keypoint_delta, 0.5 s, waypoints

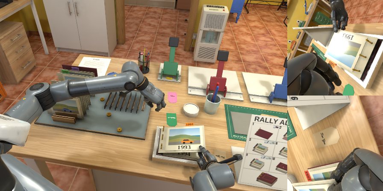R 266 771 544, -24 14 96, 31 95 -6, 0, tips 17 38 123, 24 54 125, 6 54 124, -14 43 57. L 69 700 732, 12 94 33, -89 -5 45, 13, tips 16 -32 123, 25 -62 125, 6 -61 124, -13 -40 67. Base. Camera 870, 2 65 76, 100 -3 0

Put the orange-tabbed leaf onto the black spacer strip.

R498497500501504501507526496t500493500i501509500m500507500r500499501 L433566573495502498509496510t500500500i500500500m500500500r500500500 B500500500
